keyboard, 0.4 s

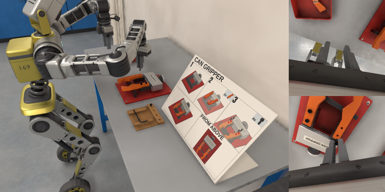R -26 534 983, 0 100 -1, -89 0 46, 8. L -211 471 1102, 0 100 0, 51 0 -86, 34. Base. Camera 657, 0 60 80, 100 0 0

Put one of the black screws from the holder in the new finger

R> a1 f6 w2 q1 x3
